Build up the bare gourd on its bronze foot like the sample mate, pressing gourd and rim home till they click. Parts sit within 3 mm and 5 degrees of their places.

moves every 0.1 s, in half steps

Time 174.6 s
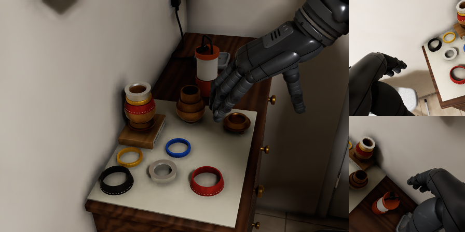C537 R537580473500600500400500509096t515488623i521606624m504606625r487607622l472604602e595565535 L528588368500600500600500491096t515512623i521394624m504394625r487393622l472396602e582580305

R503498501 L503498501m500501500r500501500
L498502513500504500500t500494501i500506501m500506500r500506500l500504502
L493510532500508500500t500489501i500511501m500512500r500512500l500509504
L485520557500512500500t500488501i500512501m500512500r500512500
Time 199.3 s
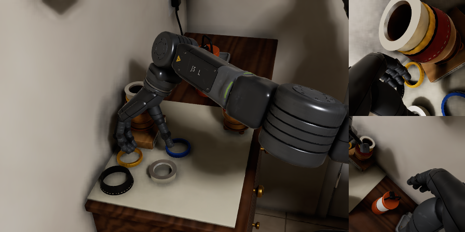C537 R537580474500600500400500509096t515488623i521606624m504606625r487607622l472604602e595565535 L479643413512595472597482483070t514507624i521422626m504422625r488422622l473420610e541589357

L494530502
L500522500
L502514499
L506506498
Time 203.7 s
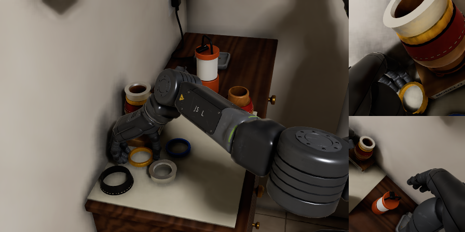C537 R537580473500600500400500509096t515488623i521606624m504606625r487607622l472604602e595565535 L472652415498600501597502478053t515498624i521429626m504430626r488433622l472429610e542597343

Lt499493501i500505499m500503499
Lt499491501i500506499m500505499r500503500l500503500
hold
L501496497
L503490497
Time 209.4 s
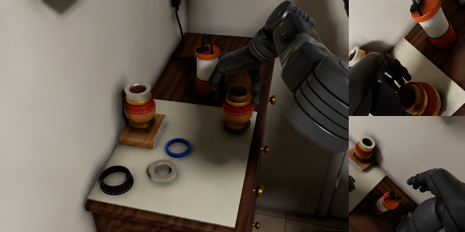C537 R537580474500600500400500509096t515488623i521606624m504606625r487607622l472604602e595565535 L530632442497600498587501450070t515505624i521420626m503421626r488428622l472425610e549575351

Li500480499m501480499r500479501l499476497
Lt500503500i500488499r500482500l501483496
Lt500498501i500496500r500489499
Lt500496501
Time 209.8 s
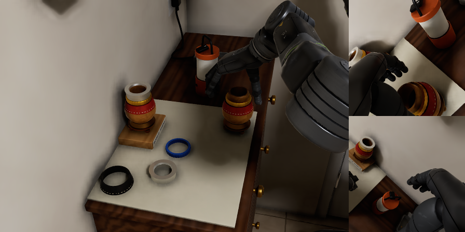C537 R537580474500600500400500509096t515488623i521606624m504606625r487607622l472604602e595565535 L530632442497600498587501450090t515509624i521404625m504404625r488405622l472404607e549575351

L501486497t500495500
L501466497t500496500
L498440494500504500500t500496500e516480491
L493418490500512500500e521478479
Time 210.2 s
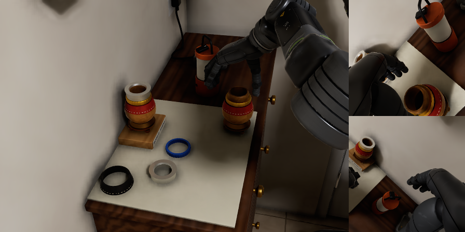C537 R537580474500600500400500509096t515488623i521606624m504606625r487607622l472604602e595565535 L530624441498600498586501449084t515503624i521404626m504404625r488404622l473403606e550573350

L477418474500518500500
L453436452502520499500
L435470433502520499500
L426500425501520497500
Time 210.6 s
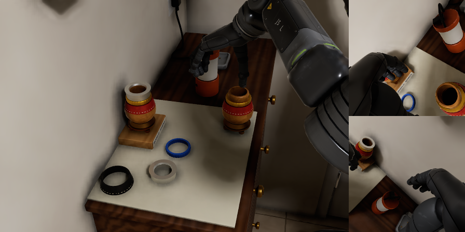C537 R537580474500600500400500509096t515488623i521606624m504606625r487607622l472604602e595565535 L520614432498600499578501437083t515502624i521404626m504404625r488404622l473403606e552576341

L428524426499520498500
L429538428500520500500
L432546431500520500500e501556449
L433550433500520500500e503550457
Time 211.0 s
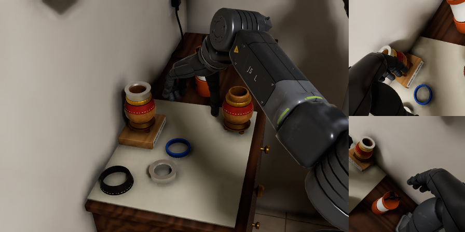C537 R537580473500600500400500509096t515488623i521606624m504606625r487607622l472604602e595565535 L506622418499600499569500427083t515502624i521404626m504404625r488404622l473403606e551587330

L436554436500520500500
L436560438500520500500
L441562441500520500500
L450560449500520500500
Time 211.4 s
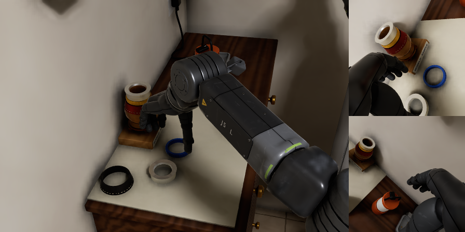C537 R537580473500600500400500509096t515488623i521606624m504606625r487607622l472604602e595565535 L493634406499600500558500418083t515502624i521404626m504404625r488404622l473403606e551598324

L463552461502518499500
L475544474500514500500
L488528487500510500500
L496512495
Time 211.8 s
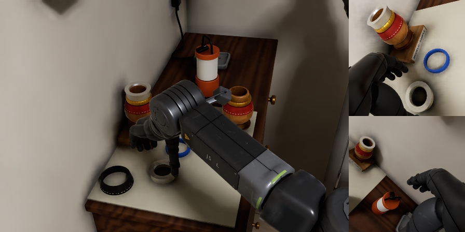C537 R537580473500600500400500509096t515488623i521606624m504606625r487607622l472604602e595565535 L488642401500600500550500413083t515502624i521404626m504404625r488404622l473403606e550605323

hold
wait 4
L503496503
hold
hold
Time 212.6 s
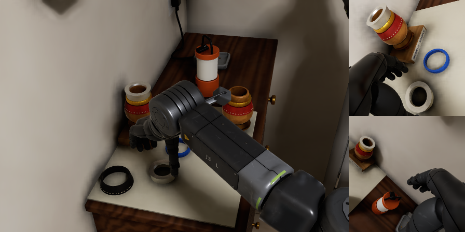C537 R537580473500600500400500509096t515488623i521606624m504606625r487607622l472604602e595565535 L488642401500600500550500413083t515502624i521404626m504404625r488404622l473403606e550605323

hold
L502514499
L501530502
L500540500
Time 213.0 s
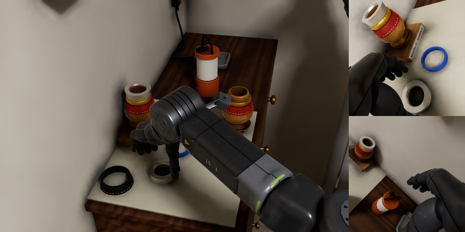C537 R537580473500600500400500509096t515488623i521606624m504606625r487607622l472604602e595565535 L488645401500600500550500413083t515502624i521404626m504404625r488404622l473403606e550607323

L500534500e499512498
L502524499e501504497
L503516501
hold
